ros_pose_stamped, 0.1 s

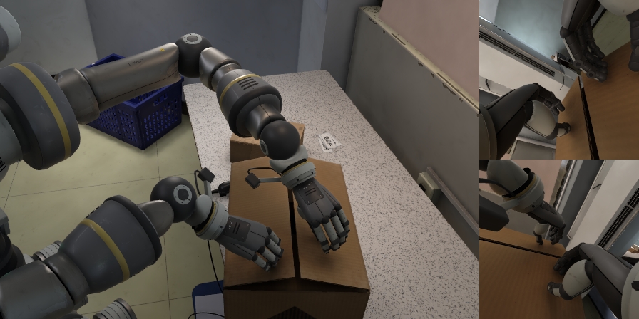R 582 327 252, 9 39 -92, 94 29 21, 22, tips 13 22 104, 18 56 105, 3 57 105, -10 57 102, -23 59 92. L 653 411 254, 36 11 -93, -83 49 -27, 21, tips 11 -22 105, 18 -56 105, 3 -57 105, -10 -57 102, -23 -59 92. Camera 899 -93 878, -52 58 -62, 75 66 -1
right_pose: {position: {x: 0.5817, y: 0.3271, z: 0.2522}, orientation: {x: -0.568, y: -0.798, z: -0.188, w: 0.078}}
right_gripper: {position: 0.0218}
right_thumb: {thumb_x: 0.0128, thumb_y: 0.0222, thumb_z: 0.1040}
right_index: {index_x: 0.0176, index_y: 0.0563, index_z: 0.1051}
right_middle: {middle_x: 0.0034, middle_y: 0.0569, middle_z: 0.1053}
right_ring: {ring_x: -0.0104, ring_y: 0.0570, ring_z: 0.1023}
right_little: {little_x: -0.0232, little_y: 0.0590, little_z: 0.0918}
left_pose: {position: {x: 0.6532, y: 0.4111, z: 0.2543}, orientation: {x: -0.502, y: 0.843, z: -0.046, w: 0.188}}
left_gripper: {position: 0.0215}
left_thumb: {thumb_x: 0.0115, thumb_y: -0.0224, thumb_z: 0.1046}
left_index: {index_x: 0.0176, index_y: -0.0561, index_z: 0.1051}
left_middle: {middle_x: 0.0035, middle_y: -0.0569, middle_z: 0.1048}
left_ring: {ring_x: -0.0105, ring_y: -0.0572, ring_z: 0.1022}
left_little: {little_x: -0.0232, little_y: -0.0591, little_z: 0.0920}

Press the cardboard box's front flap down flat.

right_pose: {position: {x: 0.5853, y: 0.3293, z: 0.2353}, orientation: {x: -0.574, y: -0.792, z: -0.188, w: 0.095}}
right_gripper: {position: 0.0220}
right_thumb: {thumb_x: 0.0126, thumb_y: 0.0218, thumb_z: 0.1039}
right_index: {index_x: 0.0176, index_y: 0.0557, index_z: 0.1051}
right_middle: {middle_x: 0.0034, middle_y: 0.0574, middle_z: 0.1049}
right_little: {little_x: -0.0232, little_y: 0.0588, little_z: 0.0918}
left_pose: {position: {x: 0.6497, y: 0.4081, z: 0.2363}, orientation: {x: -0.487, y: 0.850, z: -0.045, w: 0.195}}
left_gripper: {position: 0.0223}
left_thumb: {thumb_x: 0.0135, thumb_y: -0.0210, thumb_z: 0.1046}
left_index: {index_x: 0.0176, index_y: -0.0563, index_z: 0.1052}
left_little: {little_x: -0.0232, little_y: -0.0592, little_z: 0.0920}
